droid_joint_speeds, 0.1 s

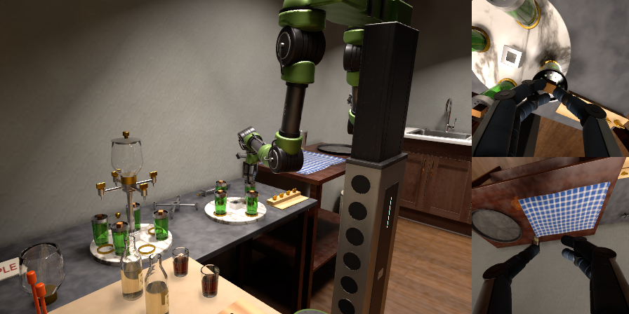R joints 73 30 122 7 -104 -143, 305 -700 494, 50 -4 -87, 9 100 0, 34, tips 0 -26 146, 12 25 147, -12 25 146. L joints -25 2 98 27 -73 131, 461 -7 134, 0 4 -100, 31 -95 -4, 5, tips 0 12 145, 12 -14 146, -12 -6 144. Torso joints 770. Base. Camera -514 1117 608, 67 -70 -23, -72 -70 2

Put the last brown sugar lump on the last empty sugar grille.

[0.00, 0.00, 0.00, 0.00, 0.00, 0.00, 0.73, 0.000, 0.000, 0.000, 0.000, 0.000, 0.000, 0.000, 0.000, 0.000, 0.00, 0.00, 0.00, 0.00, 0.00, 0.00, 1.00, 0.000, 0.037, 0.015, 0.000, -0.064, 0.027, 0.000, 0.000, 0.000, 0.000, 0.000, 0.000, 0.00]
